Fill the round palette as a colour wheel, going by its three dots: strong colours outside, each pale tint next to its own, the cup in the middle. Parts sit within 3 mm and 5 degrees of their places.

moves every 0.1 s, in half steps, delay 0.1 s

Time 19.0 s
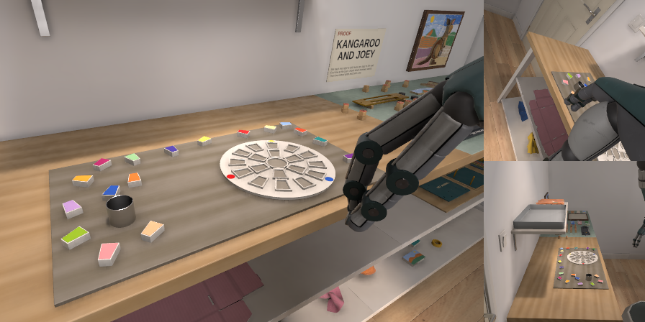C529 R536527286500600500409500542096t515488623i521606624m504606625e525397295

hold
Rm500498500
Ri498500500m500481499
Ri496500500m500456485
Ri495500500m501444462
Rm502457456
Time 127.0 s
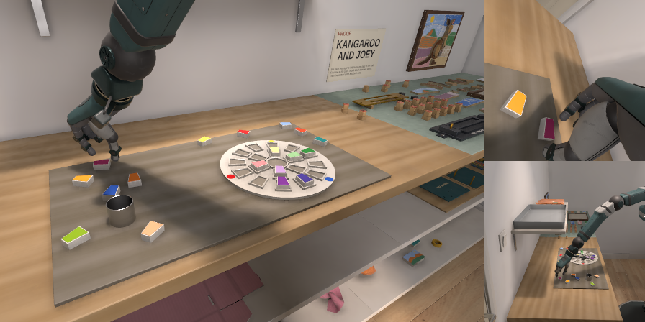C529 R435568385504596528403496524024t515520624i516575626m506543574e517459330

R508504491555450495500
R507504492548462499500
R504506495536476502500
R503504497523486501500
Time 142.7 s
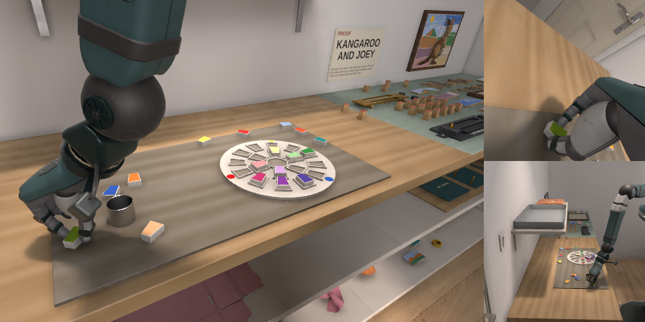C529 R445572332499598520401497510007t515531624i516562625m506543570e507439311

R506508490566438510500t501506499m500500497
R508508491558452513500
R507504495545466515500
R504488498526482510500
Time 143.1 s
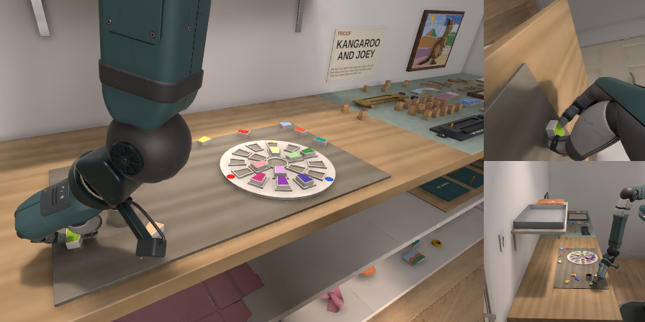C529 R446573331478580555406497466006t515531624i516562626m506544567e505444308

R503472500
R505460507500502500500
R514462515
R529468528497508500500
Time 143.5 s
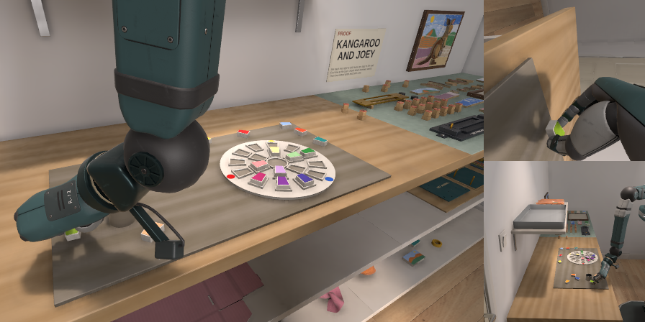C529 R446568332470573562409498459006t515531625i516562626m506544567e505441308

R544474541497512500500
R561478555496516499500
R577480570496522499500
R591482584496526499500
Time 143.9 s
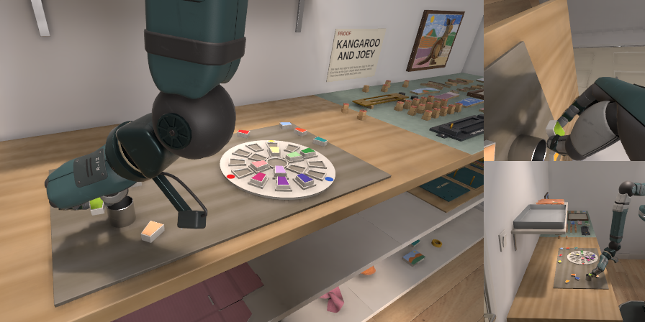C529 R455562339475574563406497466006t515531625i516562626m506543567e508434313

R602486594496530499500
R606490597494532498500
R608490599494534498500
R609494600496534499500
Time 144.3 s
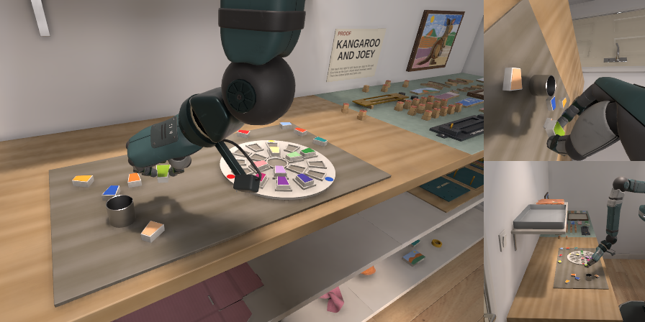C529 R475559357489577563401497486006t515531625i516562626m506543567e516429326

R611496601496536499500
R611498601494536500500
R611500601494538500500
R609504600494536500500
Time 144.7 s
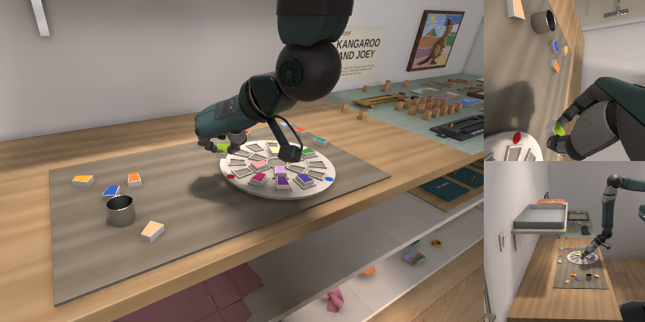C529 R498558377505579561401497512006t515531625i516562626m506543567e528426341

R608506599497536500500
R600510592497532500500
R591512582497528500500
R573514566497522500500
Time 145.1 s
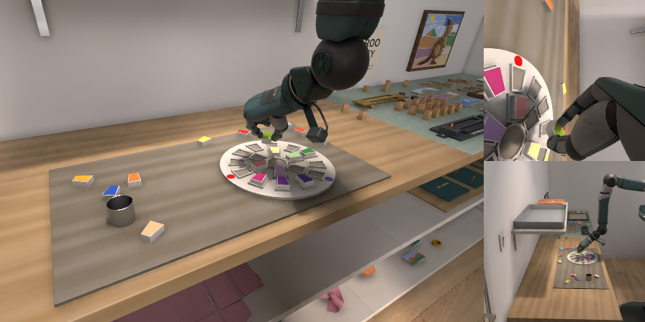C529 R520559396519581555407497536006t515531625i516562626m506543567e542427353

R556518551499518502500
R539526534499512502500
R526530522500508500500
R512520510
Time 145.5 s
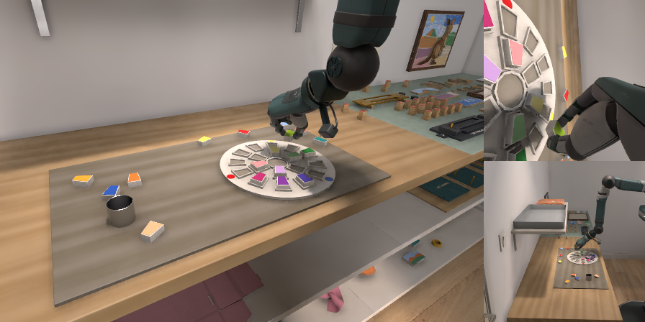C529 R532564407525583550412497548006t515531625i516562626m506543567e551431358

R504508501
hold
R500500500
hold
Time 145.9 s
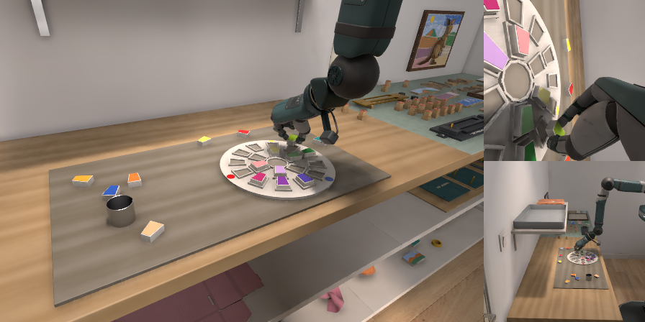C529 R534566408526583550413497549006t515531625i516562626m506543567e552434359

R500506500501498498500
R500512497503496497500
R497516497
R498514499503498500500t502505499m500501499
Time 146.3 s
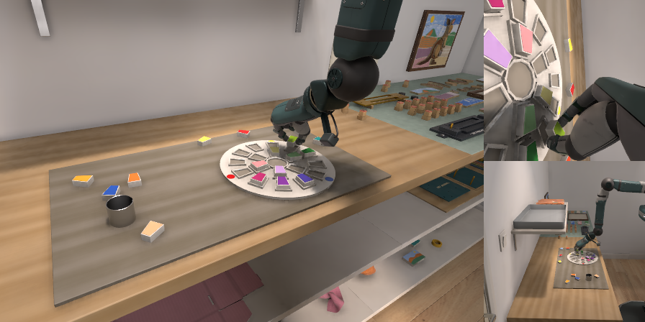C529 R534567408526582551412498548006t515531625i516562626m506543567e552435359

R500510500
R500508500
hold
Rt500504499i500496499
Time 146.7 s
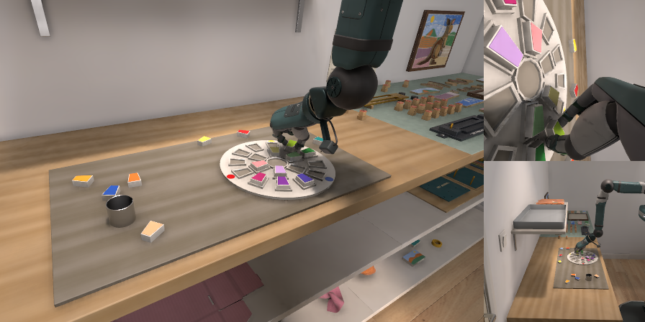C529 R534570408526581553412497548007t516531625i516562626m506544566e551438360

R502500501t500501500i500499500
Rt500499500i500501500
Rt500497500i500503500
Rt500495500i500505500
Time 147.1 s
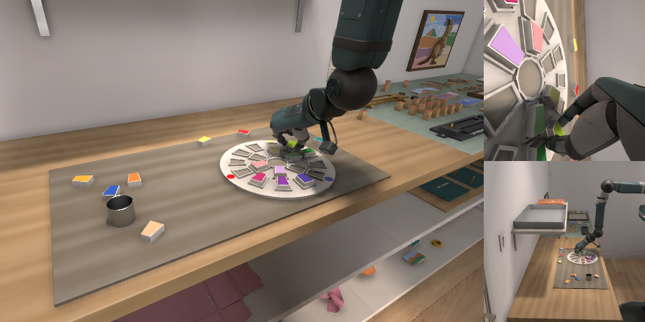C529 R534570408526581553412497548008t516530625i516562626m506545566e551438360

Rt500494500i500507500m500499503
Rt500496500m500499504
Ri499503500m500500503
Rt499500500i499500500m500500502
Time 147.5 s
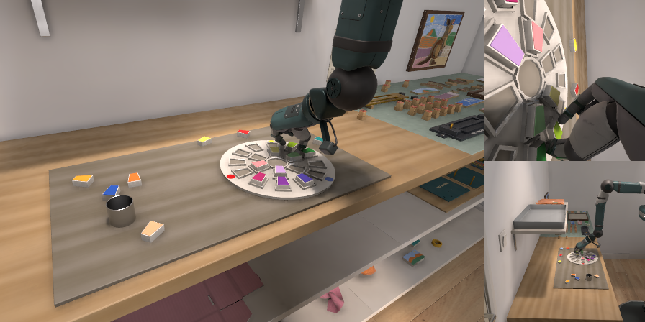C529 R534570408526581553412497548017t516524625i516569626m506544568e551438360

Rm500500502
Rm500500502
Rm500500502
Rm500500502
Rm500500502
Rm500500502
R500498500m500500502
R500488500
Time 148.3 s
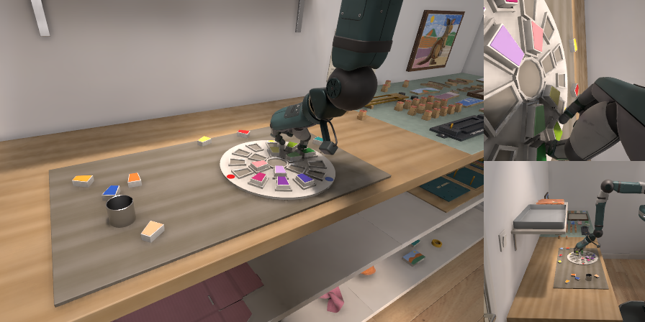C529 R534570408526581553412497548017t515524625i515569626m506543573e551438360

R503476503t500496500i500504500
R522472511497508500500t500495500i500505500
R547476525495516503500
R575486542493524505500
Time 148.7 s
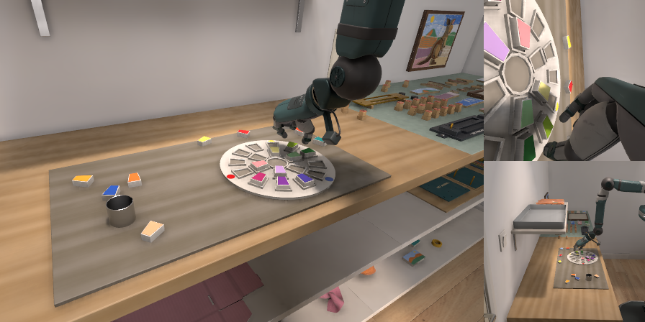C529 R537566410527582551414497551022t515521625i515573626m506543574e553434360

R591498550492528506500
R585514545493526505500
R566522534495520503500
R538516520496512502500
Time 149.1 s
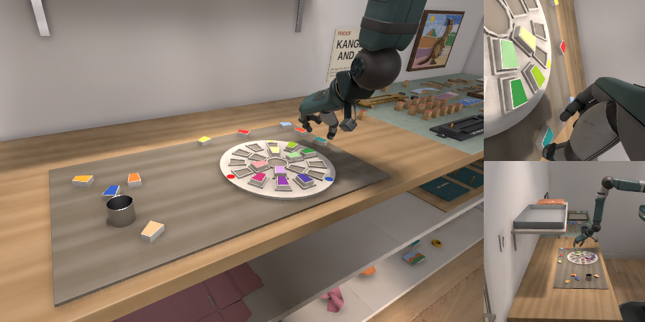C529 R553567418532585541425497566024t515519625i515574626m506543574e563433363

hold
hold
hold
R493506508501498498500
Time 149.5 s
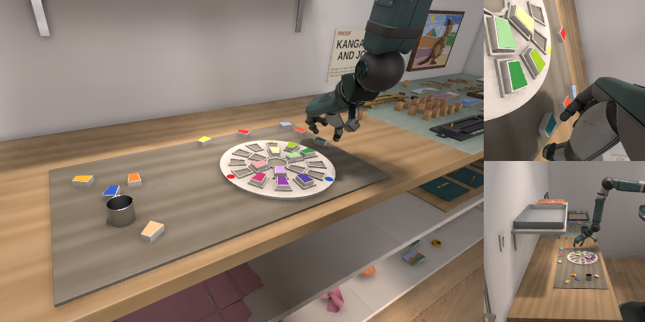C529 R556568420533586539427498568024t515519625i515574626m506543574e566435365

R485510514
R488516511500498500500
R495518503t500508500i500493500
R500516500
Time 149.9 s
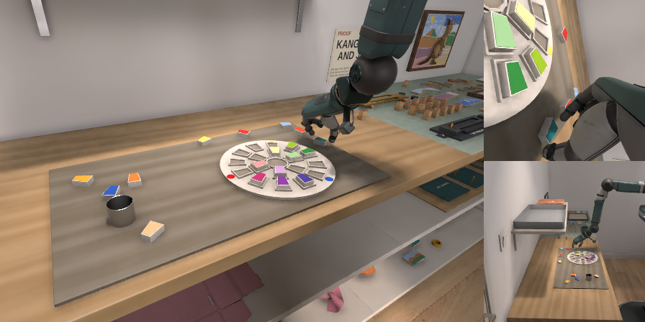C529 R554570422533586539426498567024t515519625i515574626m506543574e566437365

R500508500t500508499i500493499
R500504500t500507499i500493499
Rt500503499i500496499
Rt501506499i501493499m500500498
R500502500499502502500m500500497
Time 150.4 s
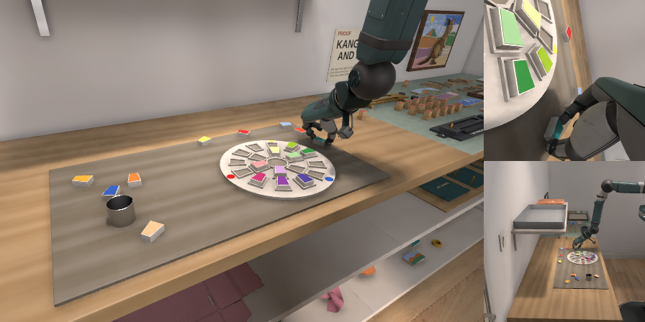C529 R554572422533586539426498567014t514526625i515568626m506543574e566440365

R502500501493510508500m500500497
R502500504486522517500m500500497
R503498505475540532500
R506498508468558543500m500500497
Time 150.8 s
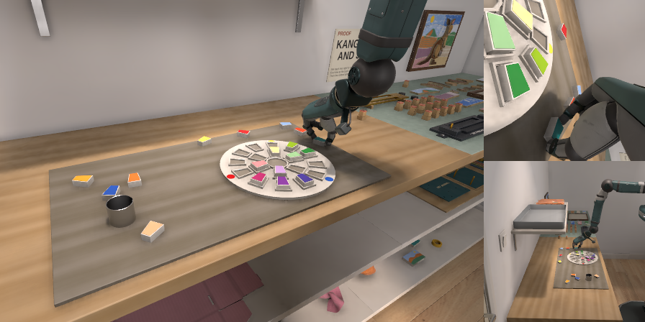C529 R555572422530590533431497573014t514527625i515567626m506543571e566439365

R508500509470570550500
R510500506477574554500
R509500502487574555500m500501498
R510502501493574557500
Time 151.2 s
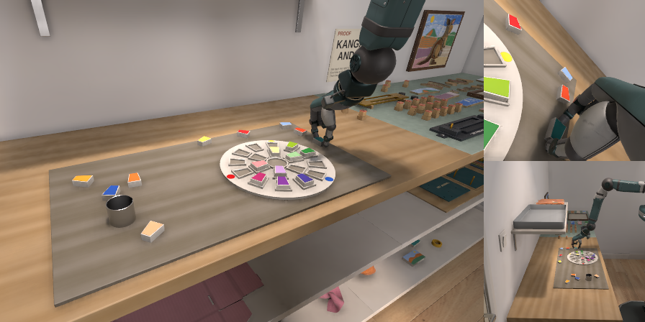C529 R555572422505600505473497596014t515526625i515567626m506543568e569437366

R510506498501574559500
R511506494512572563500
R511508491522566567500
R511510491527558566500
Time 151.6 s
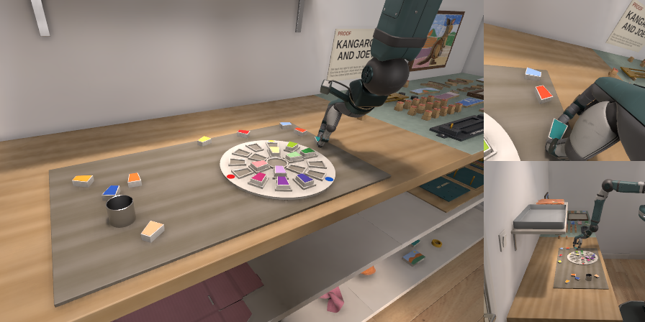C529 R555572422466593512526497596014t515526625i515567626m506544566e572440366

R507510492527540555500
R504510495523526538500t500504499i500496499
R503504497514512520500t500502500i500499500
R501498498t499499500i500501500
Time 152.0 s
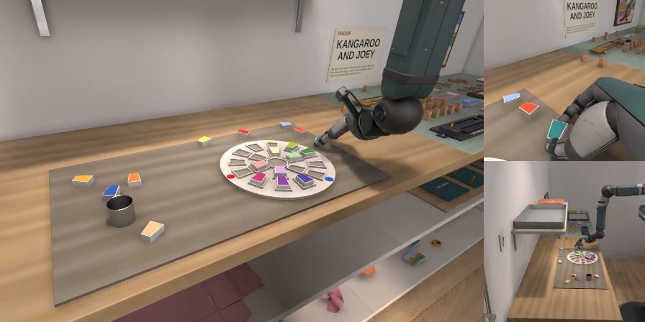C529 R556573422441570541556498583014t516526625i515567626m506544566e573451367

R500488500t499497500i500503500
R500478500t500499500i501500500
R499474502497496495500t500498500i500501500
R500476503492492485500t500499500m500499503
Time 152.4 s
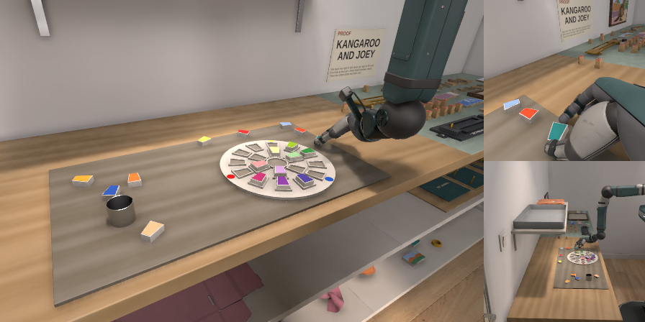C529 R556571421440567544558498582018t515524625i515570626m506544566e573451367

R499478504484482473500m500499505
R496480505477474462500t500501500i500500499m500500506
R495482506477460451500m500500502
R495484506476448442500i500499500m500500502
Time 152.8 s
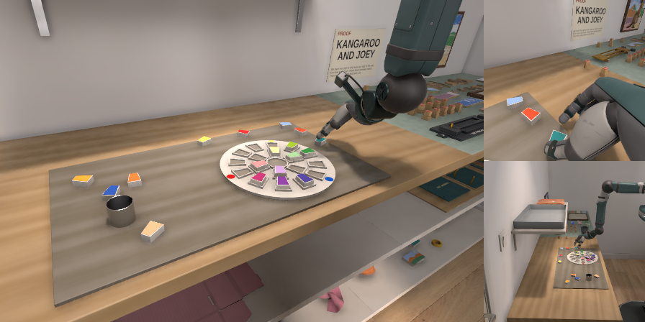C529 R556567422449581530547497588018t515524625i515570626m506543571e573440367

R493486505483440440500m500500502
R493488502490434441500
R493492499497430442500m500500502
R493496499505428443500
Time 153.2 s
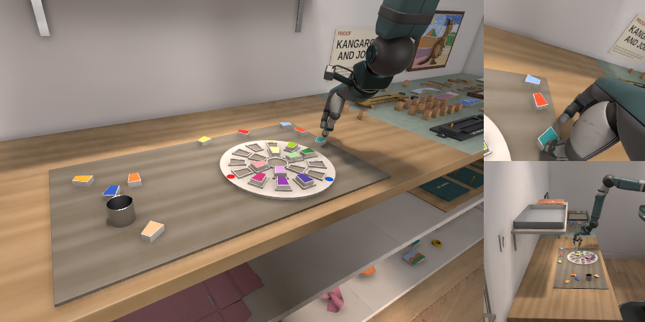C529 R556565422481598505506496600017t515525625i515569626m506543573e572430365

R493500496513426445500
R494502492519428448500
R496506489528432450500
R496508489534438452500
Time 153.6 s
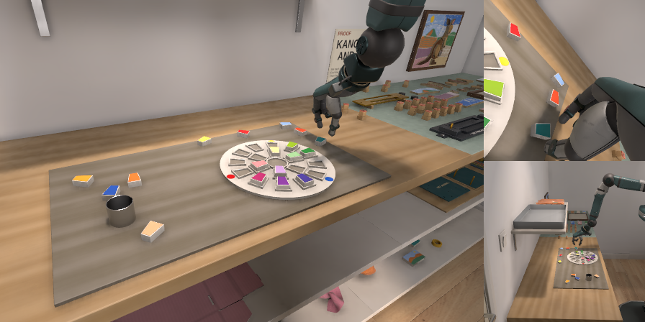C529 R556564421518598512454497589016t515525625i515569626m507543574e569429364

R498512487535448459500
R499512492533462468500
R501518493525474477500
R500518497517484486500
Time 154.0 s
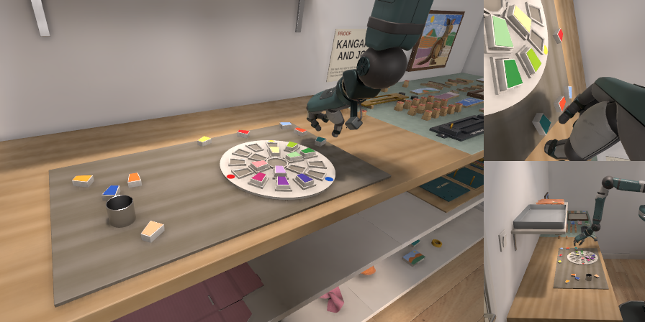C529 R557566420535583545424497564016t515525625i515569626m507543574e566434364

R498512499
hold
R501500498500500500500
R501500498
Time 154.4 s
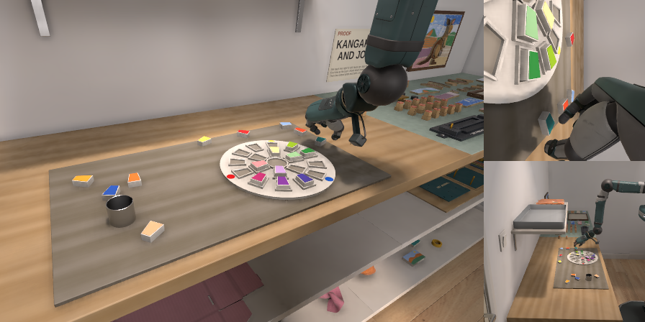C529 R557568420536576553419497559016t515525625i515569626m507543574e566439365

R499502502
R489506506504496498500
R482510508505492497500
R486516507
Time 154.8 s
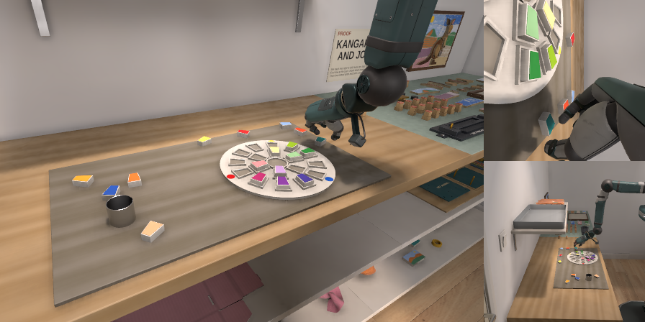C529 R556568421536576555418497558016t515525625i515569626m507543574e565440365

R495518503501498498500t500507500i500494500
R500514500
R500508500i500494500
R500504500t500506500i500493500
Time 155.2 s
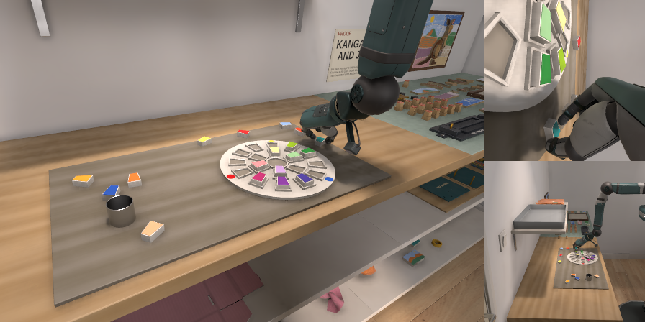C529 R554572421536574557417498556010t515529625i515565626m507543574e564443365

Rt500501499i500497499
Rt501505498i501495498m500500499
R500500500499502502500t501506498i501494498m500500497
R500498503489510509500t501507498
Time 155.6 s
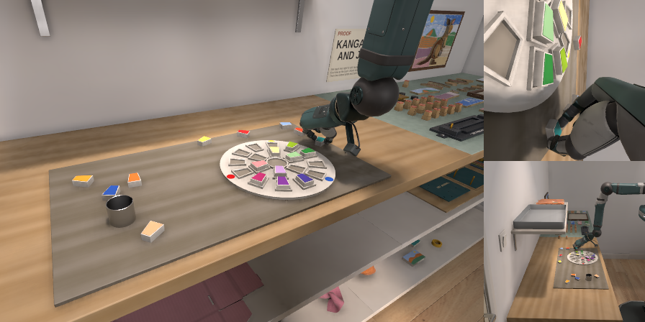C529 R554572421536574557417498556007t515531625i515563626m507543574e564444365

R500496506474522520500m500500497
R503496508461540535500m500500497
R505496510455558546500
R506496511460568552500m500500497
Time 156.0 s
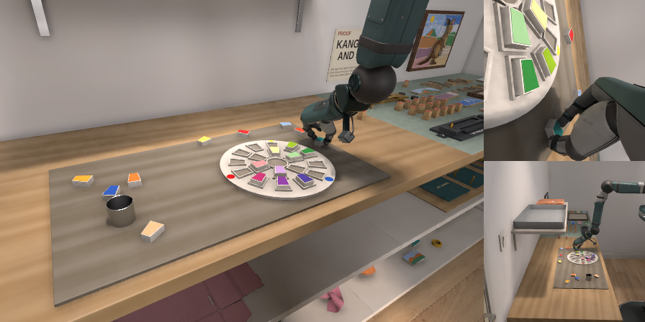C529 R554572422532587538427496569006t515532624i515563626m507543571e566440365

R508498509467572553500
R509500505477574554500
R509502502484576555500m500501498
R510504501493574557500
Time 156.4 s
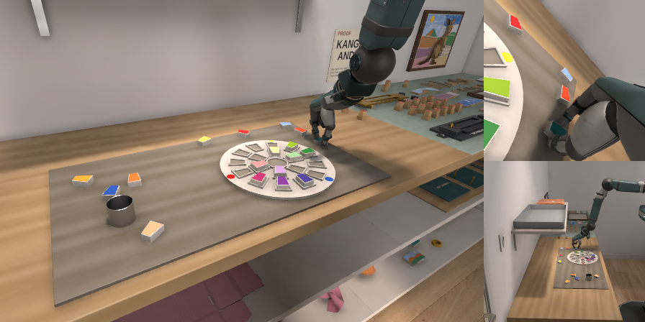C529 R555572422505600505472497596006t515532624i515563626m507544568e569437366

R510504498501570557500
R508504497505556546500
R505502497507536532500
R504488498504518517500
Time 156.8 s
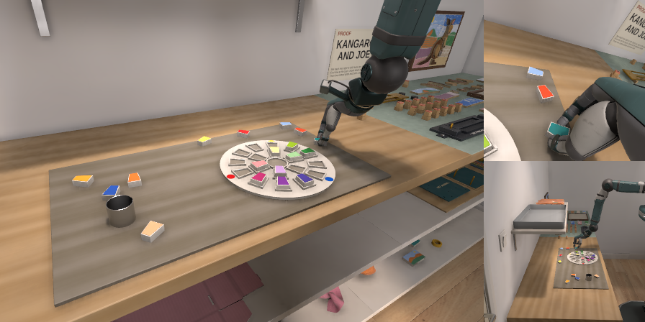C529 R555572422470595509521497598006t515532624i515563626m507545566e572439366

R501472496
R494462482501498498500
R487464463500490494500
R477472432498482490500
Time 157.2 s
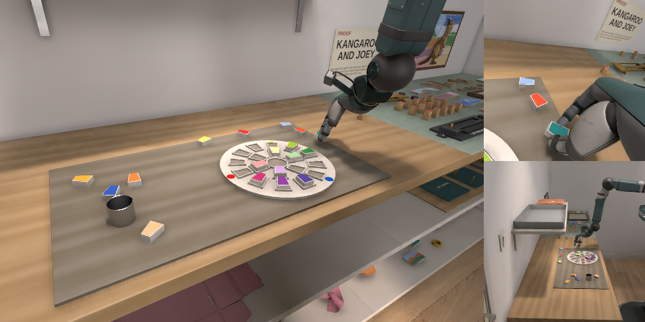C529 R555568421464592513528497596007t515532624i515563626m507545566e572435366

R468482409496476486500
R464490398496472486500
R463498399499472486500
R469510420499476489500
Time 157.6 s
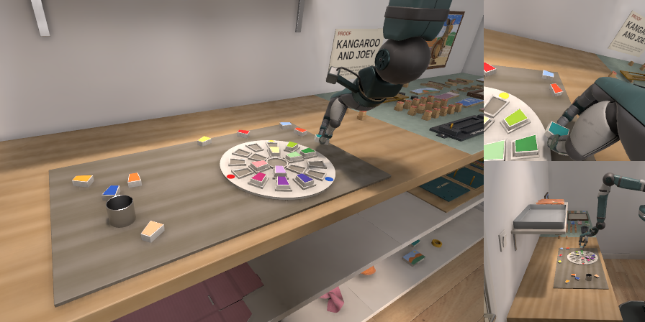C529 R550563403470595507513497599007t515532624i515563626m507545566e567427363

R478520446498484493500
R487516473498492496500
hold
R497502497
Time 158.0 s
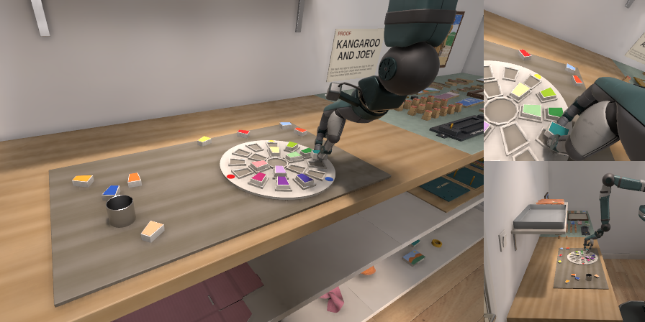C529 R546566391475597503500497600007t515532624i515563626m507545566e562428362

R498500499500500500500
R500502500
R502506501500506506500
R503512500501514511500
